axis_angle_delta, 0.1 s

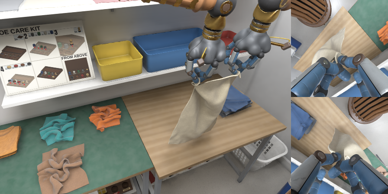R 409 -96 511, 11 0 -99, 1 100 0, 2, tips 0 -7 176, -21 0 142, -1 14 177, -72 0 179. L 412 98 510, 10 0 -99, 1 100 0, 1, tips 0 7 176, -21 0 142, 0 -14 177, -72 0 179. Base. Camera -87 507 920, 72 -27 -64, -35 -94 1

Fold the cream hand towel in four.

right position: 0.5 0.0 -0.9; rotation: 0.42 -0.91 0.00 0.5; gripper: 0.0; thumb: 0.0 1.2 -0.8; index: 0.0 0.0 0.1; middle: 0.0 -1.4 -0.7; ring: 0.0 0.0 0.0
left position: 0.4 0.1 -0.9; rotation: 0.49 -0.87 0.03 0.4; gripper: 0.0; thumb: 0.0 -1.2 -0.8; index: 0.0 0.0 0.0; middle: 0.0 1.3 -0.7; ring: 0.0 0.0 0.0
base: 0.0 0.0 0.0
